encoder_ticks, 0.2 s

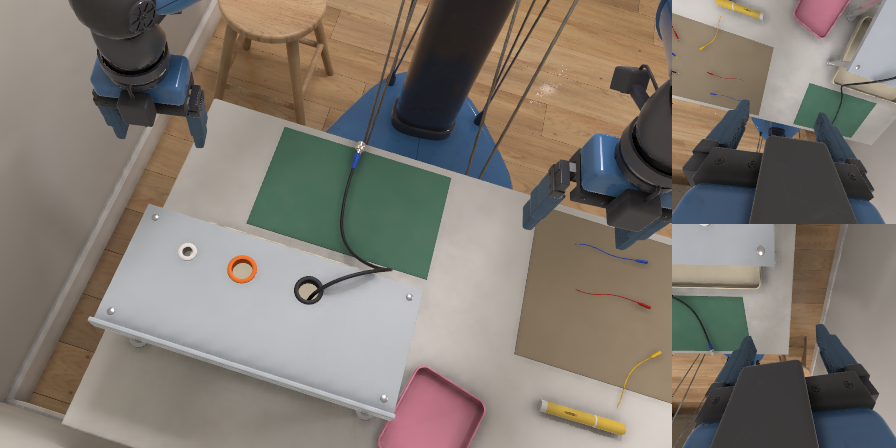R joints 28 17 86 0 -103 -34, 486 -432 986, 0 0 -100, 10 -99 0, 87. L joints -18 23 94 0 -113 18, 546 62 1077, 6 -2 -100, 0 -100 2, 94. Torso joints 845. Camera 837 -203 1613, -40 1 -92, -18 98 9
2367,2243,3028,2047,872,1664,87,1840,2309,3118,2045,761,2255,94,845

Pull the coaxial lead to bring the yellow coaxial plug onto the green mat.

2330,2249,3037,2047,857,1553,80,1888,2255,3195,2049,784,2208,94,845
